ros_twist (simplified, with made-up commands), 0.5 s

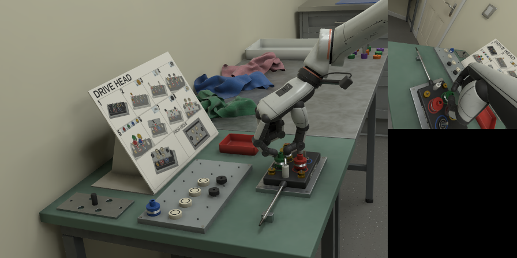R 426 -327 64, 4 -1 -100, 95 31 4, 5, tips 24 48 154, 25 84 157, 9 64 89, -15 61 79, -31 59 72. Base. Camera 444 875 599, 15 -93 -35, -99 -12 -9

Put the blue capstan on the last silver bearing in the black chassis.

twist: {linear: {x: 0.095, y: 0.058, z: 0.049}, angular: {x: 0.01, y: 0.02, z: 0.00}}
gripper: {position: 0.007}
thumb: {thumb_x: 0.000, thumb_y: 0.000, thumb_z: 0.000}
index: {index_x: 0.001, index_y: 0.004, index_z: 0.000}
middle: {middle_x: 0.000, middle_y: -0.004, middle_z: 0.022}
ring: {ring_x: 0.001, ring_y: -0.007, ring_z: 0.024}
little: {little_x: -0.001, little_y: -0.007, little_z: 0.019}
cmd_vel: {linear: {x: 0.000, y: 0.000}, angular: {z: 0.000}}
